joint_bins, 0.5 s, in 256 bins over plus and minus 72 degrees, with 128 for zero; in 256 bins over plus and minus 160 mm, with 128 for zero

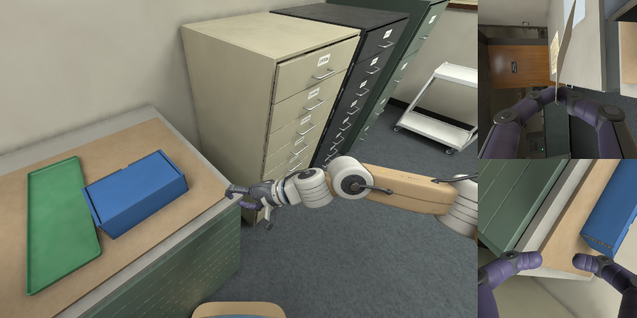R joints 61 30 -83 106 -34 -17 59, 393 16 70, 25 74 -62, 1 64 77, 29, tips 0 -23 130, 0 23 131. L joints -26 104 -93 108 -33 -72 -111, -194 799 180, -32 93 -20, 13 -16 -98, 0, tips 0 6 145, 0 -6 146. Torso joints 602. Base. Head 0 46. Camera 95 2 553, 70 0 -72, 0 -100 0

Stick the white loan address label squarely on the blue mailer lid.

128 128 128 128 128 128 128 60 128 128 128 128 128 128 141 127 130 139 96 158 154 0 128 128 128 128 128 128 128 128 128 128 128 128
